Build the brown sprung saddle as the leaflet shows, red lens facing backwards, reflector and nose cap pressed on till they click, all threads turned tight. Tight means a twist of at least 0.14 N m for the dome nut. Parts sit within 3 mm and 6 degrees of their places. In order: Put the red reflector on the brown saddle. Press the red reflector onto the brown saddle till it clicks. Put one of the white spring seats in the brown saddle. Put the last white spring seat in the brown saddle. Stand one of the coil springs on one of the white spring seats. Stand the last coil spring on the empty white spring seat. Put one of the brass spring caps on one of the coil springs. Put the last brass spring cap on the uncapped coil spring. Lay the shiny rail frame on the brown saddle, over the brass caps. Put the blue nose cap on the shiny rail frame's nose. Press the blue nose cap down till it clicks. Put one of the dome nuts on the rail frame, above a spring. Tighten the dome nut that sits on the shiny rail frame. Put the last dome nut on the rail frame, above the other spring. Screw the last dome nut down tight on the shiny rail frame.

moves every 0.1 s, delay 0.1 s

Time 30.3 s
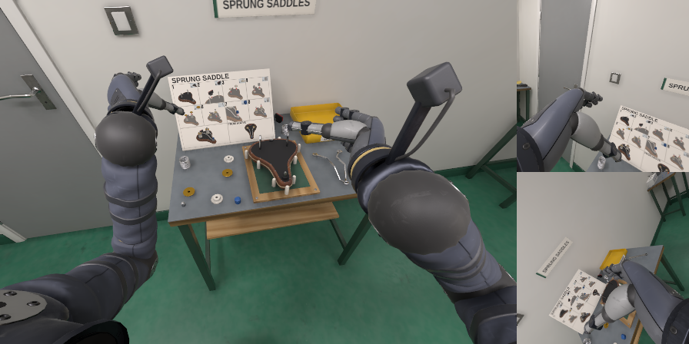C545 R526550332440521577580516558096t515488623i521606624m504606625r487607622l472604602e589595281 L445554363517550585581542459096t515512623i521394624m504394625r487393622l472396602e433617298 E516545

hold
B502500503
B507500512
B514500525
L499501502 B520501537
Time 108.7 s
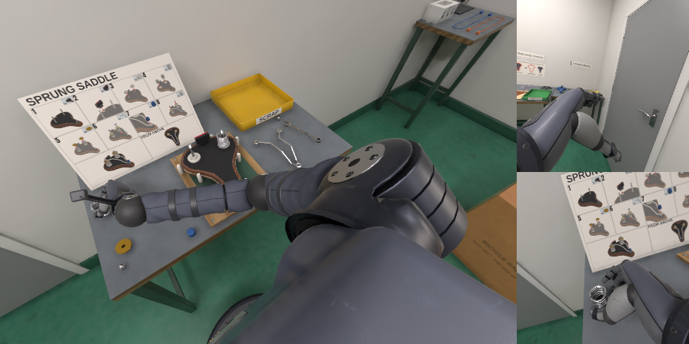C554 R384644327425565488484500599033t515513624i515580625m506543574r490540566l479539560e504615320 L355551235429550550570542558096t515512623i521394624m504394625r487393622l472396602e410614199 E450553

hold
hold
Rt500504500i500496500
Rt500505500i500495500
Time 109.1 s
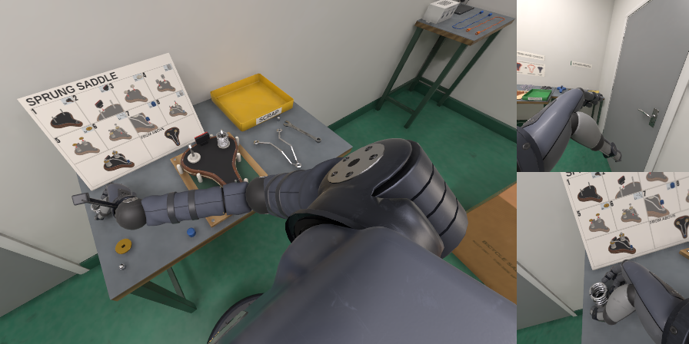C554 R384645327425565488484500599033t515514624i515580625m506543574r490540566l479539560e504615319 L355551235429550550570542558096t515512623i521394624m504394625r487393622l472396602e410614199 E450553

Ri500495500
Rt500504500i500495500
Rt500503500i500495500
Rt500503500i500495500
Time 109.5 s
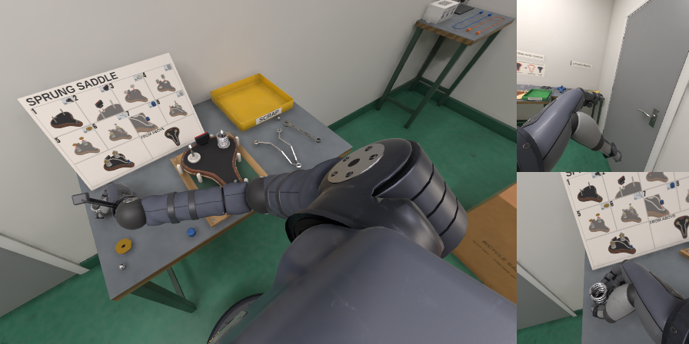C554 R384645327425565488484500599024t515519624i515573626m506543574r490540566l479539560e504615319 L355551235429550550570542558096t515512623i521394624m504394625r487393622l472396602e410614199 E450553

Rt500503500i500495500
Rt500504500i500495500
Ri500499500
Rt500505499i501494498l500500499
Rt500511498i501487497m500500497r500500497l501500497
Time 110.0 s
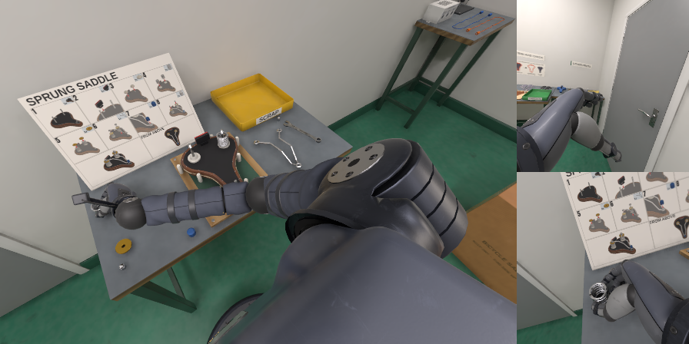C554 R384645327425565488484500599020t515521624i515570626m506543574r490540566l479539560e504615319 L355551235429550550570542558096t515512623i521394624m504394625r487393622l472396602e410614199 E450553

Rt501516496i502482495
R500499500m500500497r500500497l501501497
R500493500t501517496i502483495m500500497r500500497l501500497
R500486500m500500497r500500497l500500498e499495506
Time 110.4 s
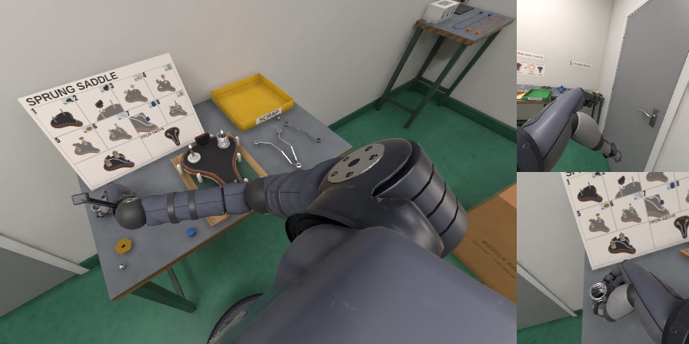C554 R384644327425565488484500599019t515522624i515568625m506544570r490540562l479539556e504615320 L355551235429550550570542558096t515512623i521394624m504394625r487393622l472396602e410614199 E450553

R500480500m500500497r500500497l500500498e499494508
R500479500e499495506
R500486500m500500497r500501497l500501498e499497504
hold
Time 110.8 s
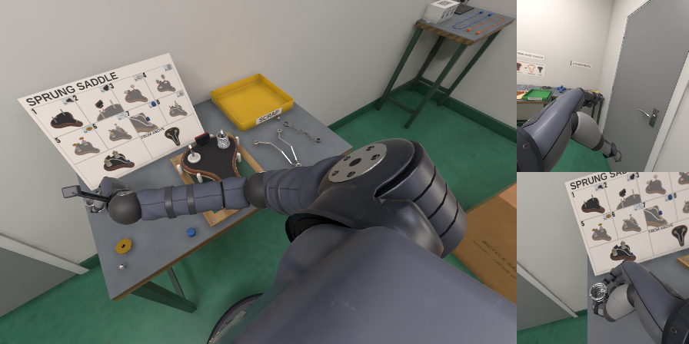C554 R384637327425565488484500599019t515522624i515568625m506544567r491540559l479540554e503613322 L355551235429550550570542558096t515512623i521394624m504394625r487393622l472396602e410614199 E450553

hold
Rm500501497r499501499l500501498
R503498501
R514493509499503501500
R528487517499506501500t501517496m500501499r500501499l500501499
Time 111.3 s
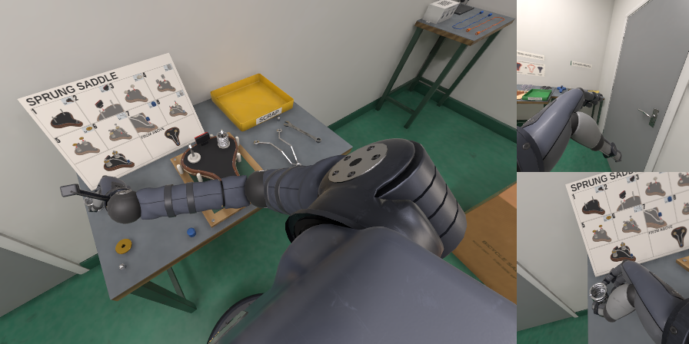C553 R385636327424565488485500599019t515522624i515568625m506545563r490541557l478541551e505613323 L355551235429550550570542558096t515512623i521394624m504394625r487393622l472396602e410614199 E450553

R538483523500507500500e529499515
R542480526500508500500e532496517
R543480527500508500500e533496516
R543480527500509500500e533495515
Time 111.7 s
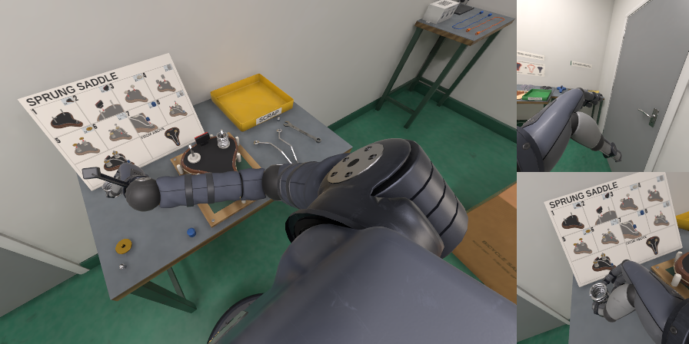C554 R401629338423564497496501600019t515522624i515568625m506545563r490542556l478542551e519613330 L355552235429550550570542558096t515512623i521394624m504394625r487393622l472396602e410615198 E450553

R543480527500509500500e533493514
R544480527499508500500e534491513
R544480527499508500500e534489513
R543480527500509500500e533487513
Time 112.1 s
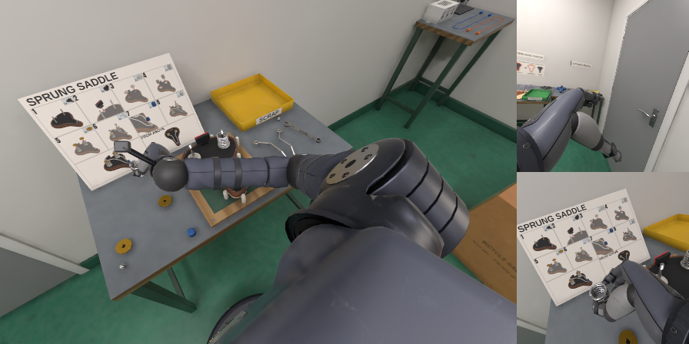C554 R420620350423564506509501600019t515522624i515568625m506545563r490542556l478542551e534609336 L355551235429550550570542558096t515512623i521394624m504394625r487393622l472396602e410615198 E450553

R543480527500509500500e532485512
R542481526500508500500e533483510
R539484524500507500500e532482508
R534490521500507500500e528484506
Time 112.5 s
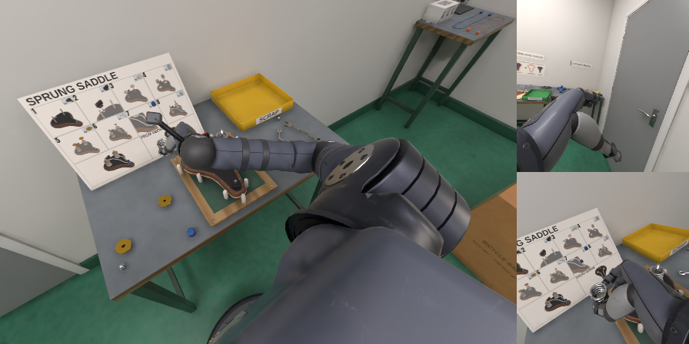C554 R438612362425564515521501598019t515522624i515568625m506545563r490542556l478542551e548601340 L355551235429550550570542558096t515512623i521394624m504394625r487393622l472396602e410614198 E450553

R524501515
R514510509500502500500
R506509504
R502503501
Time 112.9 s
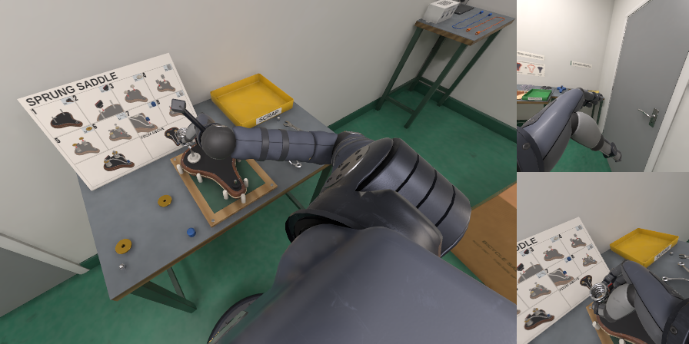C554 R448613368426564519526502596019t515522624i515568625m506545563r490542556l478542551e555599340 L355551235429550550570542558096t515512623i521394624m504394625r487393622l472396602e410614198 E450553

hold
hold
hold
R500504500
R500509501
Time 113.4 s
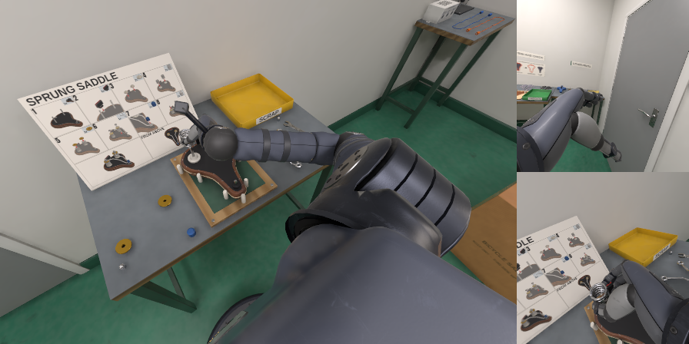C554 R448613368426564519526501596019t515522624i515568625m506545563r490542556l478542551e556599340 L355551235429550550570542558096t515512623i521394624m504394625r487393622l472396602e410614199 E450553

R500514500
R500518500
R501526500
R500530499e503507493
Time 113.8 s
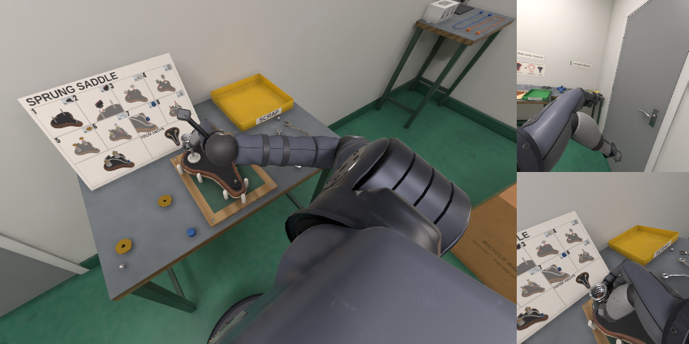C554 R448620368426564519526501596019t515522624i515568625m506545563r490542556l478542551e557601338 L355551235429550550570542558096t515512623i521394624m504394625r487393622l472396602e410614199 E450553

R500526499
R501517500
R501509500
hold
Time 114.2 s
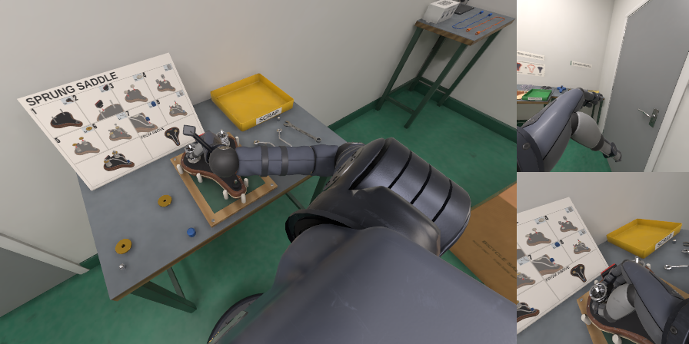C554 R448630368426564519526501596019t515522624i515568625m506545563r490542556l478542551e557603335 L355551235429550550570542558096t515512623i521394624m504394625r487393622l472396602e410614199 E450553

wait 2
Rt501513497i502487497r500501500
Rt501504499i501496499
Rt500499500i500501500r500499500
Rt500498500i500502500r500499500
Rt500497500i500503500
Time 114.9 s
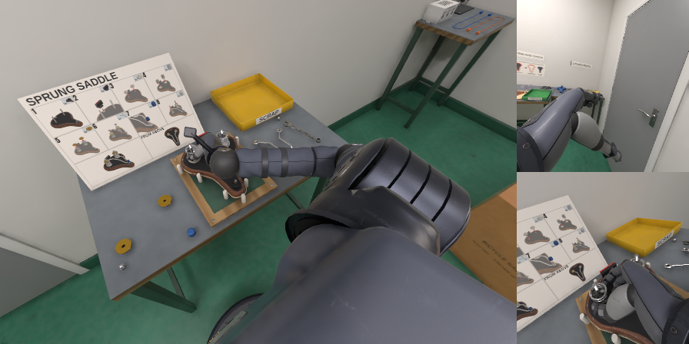C554 R448630368426564519526501596023t515520624i515570625m506545563r490542556l478542550e557603336 L355551235429550550570542558096t515512623i521394624m504394625r487393622l472396602e410614199 E450553

Rt500496500i500504500
Rt500494500i500508500m500499505r500500503l500498503
R500500500t500497500m500498507r500499503l500499503
Rm500498507r500499507l501498506
Rm500500506l501499503
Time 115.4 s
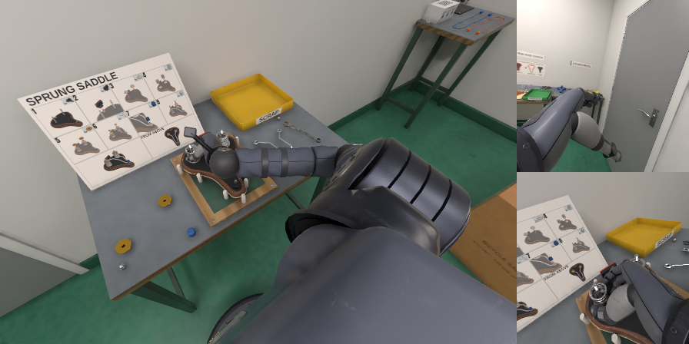C554 R448630368426564519526501596031t515515624i515578625m506544568r490541559l478541553e557603336 L355551235429550550570542558096t515512623i521394624m504394625r487393622l472396602e410614199 E450553

R501498499m500500505l501498503
R508490497r500500502l501499503
R515482493500499499500t500497500i500503500r500500502
R517484482500496498500r500500502
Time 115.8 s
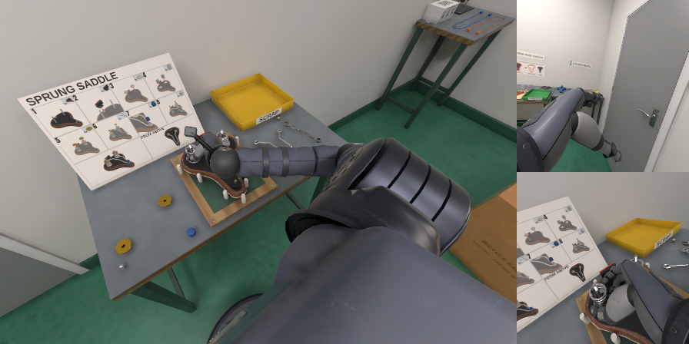C554 R450627367426564519526501596031t515515624i515579625m506543574r490541564l479538558e561601336 L355551235429550550570542558096t515512623i521394624m504394625r487393622l472396602e410614199 E450553

R515492471500493496500e516486503
R506502462500490495500l500501501e509493501
R495508458499487494500
R484512459499486493500
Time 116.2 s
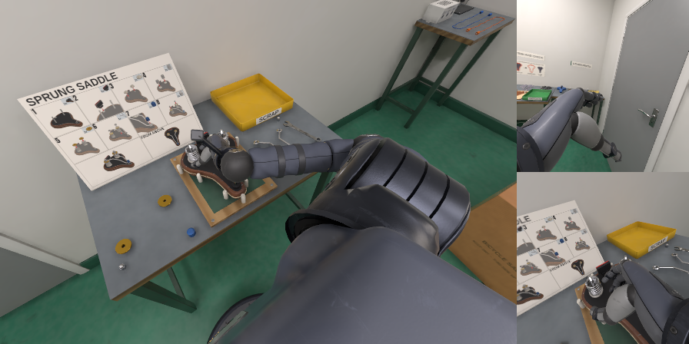C553 R455625354428569511515500599035t515512624i515581625m506543574r490541566l479539559e564598337 L355551235429550550570542558096t515512623i521394624m504394625r487393622l472396602e410614199 E450553

R475512464500486492500
R466512471500486492500e467517499
R460512479500487493500e462514501
R463515486501490495500
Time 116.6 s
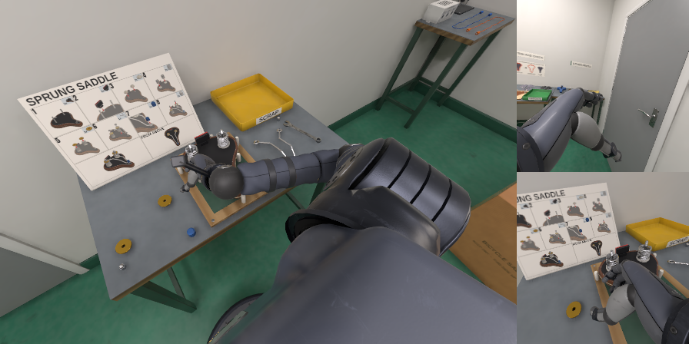C553 R443631339436576496494500600035t515512624i515582625m506543574r490541566l479539560e551606336 L355551235429550550570542558096t515512623i521394624m504394625r487393622l472396602e410614199 E450553

R471518491501493497500
R482519495500496499500
R490518498
R496511500500500500500
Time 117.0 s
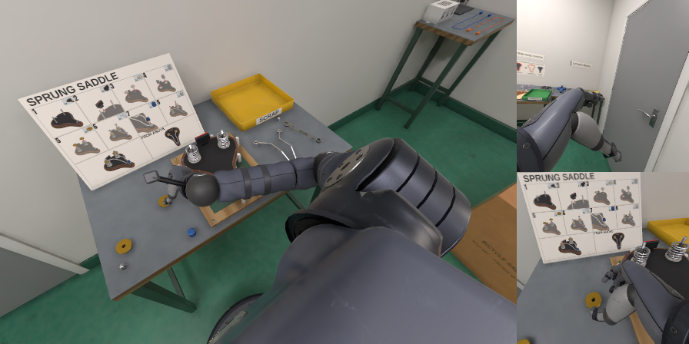C553 R432639335439579491485500599035t515512624i515582625m506543574r490541566l479539560e543610333 L355552235429550550570542558096t515512623i521394624m504394625r487393622l472396602e410615198 E450553

R499504500
hold
hold
hold
R496508500
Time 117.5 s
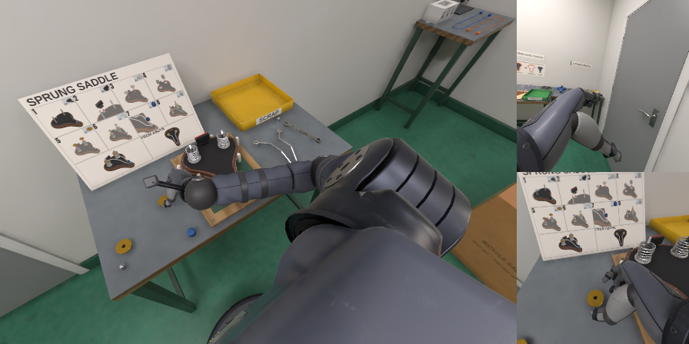C554 R431641335439579491485500599035t515512624i515582625m506543574r490541566l479539560e543611333 L355552235429550550570542558096t515512623i521394624m504394625r487393622l472396602e410615198 E450553

R492516499
R491517499
R494514499e495503498
R496511500
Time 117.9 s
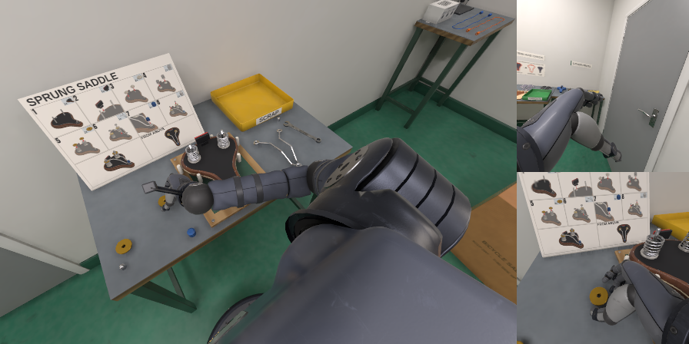C553 R428648335439579491485500599035t515512624i515582625m506543574r490541566l479539560e541613330 L355552235429550550570542558096t515512623i521394624m504394625r487393622l472396602e410615199 E450553

R498509500
R499505499
hold
Rt499504500i500495500
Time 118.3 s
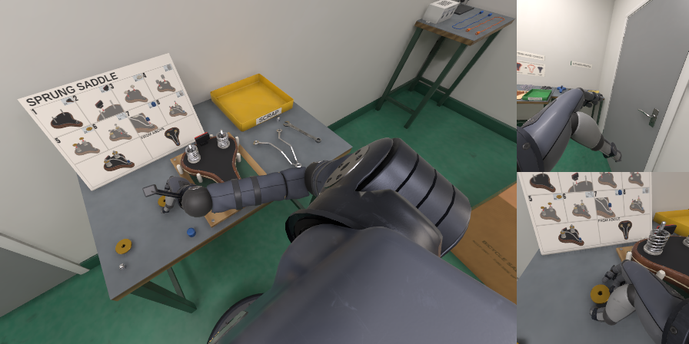C553 R427649335439579491485500599034t516513624i515582625m506543574r490541566l479539560e540613330 L355551235429550550570542558096t515512623i521394624m504394625r487393622l472396602e410615199 E450553

Rt499505500
R500502500i500495500
Ri500495500
Rt499504500i500495500
Ri500495500
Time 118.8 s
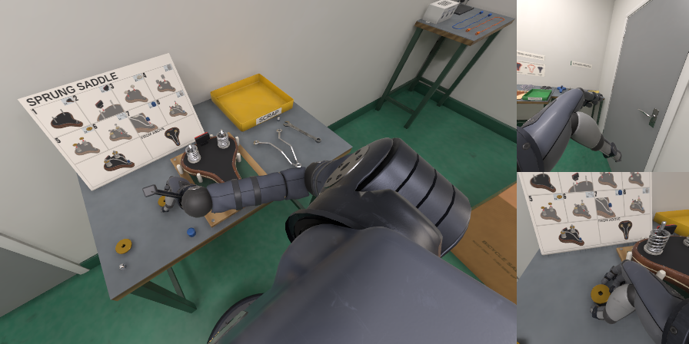C553 R427649335439579491485500599028t516516624i515576625m506543574r490541566l479539560e540613330 L355551235429550550570542558096t515512623i521394624m504394625r487393622l472396602e410615199 E450553

R500502500t499504500i500495500
Rt499504500i500495500
Rt499504500i500495500
Rt499504500i500495500
Rt499502500i500497500
Rt499505499i500494499m500500498r500500498l500500498
R500501500m500500497r500500497
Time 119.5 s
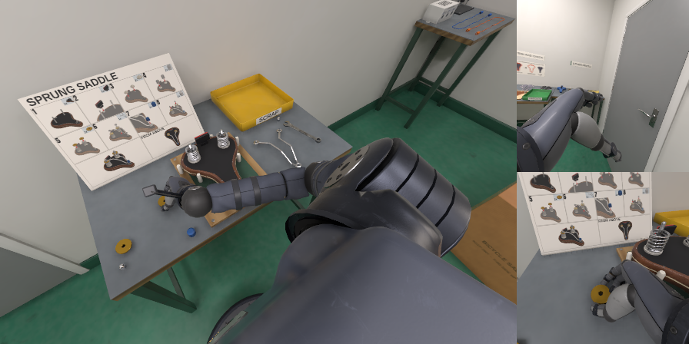C553 R427649335439579491485499599023t516519625i515572626m506543574r490541565l479539559e540613330 L355551235429550550570542558096t515512623i521394624m504394625r487393622l472396602e410615199 E450553

R500496500t499507499i500492498m500500497l500500497
R500489500m500500497r500500497
R500480500t500506499i501494499m500500497r500500497l500500498
R501478500t501505500i501496500m500500497l500501498
